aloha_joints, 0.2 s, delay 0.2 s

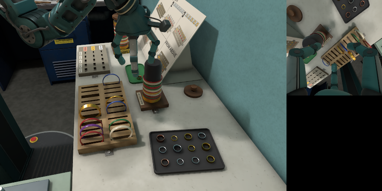R joints 25 37 96 28 -99 141, 561 -178 1009, 5 -6 -100, -91 -42 -2, 80, tips 0 -48 153, 42 24 153, -42 24 153. Torso joints 706. Base. Camera 536 -700 1325, 7 76 -64, 100 -8 1
[0.444, 0.639, 1.672, 0.494, -1.732, 2.464, 0.54, 0.000, -0.048, 0.153, 0.042, 0.024, 0.153, -0.042, 0.024, 0.153, 0.706, 0.000, 0.000, 0.000]

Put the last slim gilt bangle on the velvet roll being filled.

[0.315, 0.417, 1.854, 0.149, -1.684, 2.195, 0.54, 0.000, -0.048, 0.153, 0.041, 0.024, 0.153, -0.042, 0.024, 0.152, 0.706, 0.000, 0.000, 0.000]
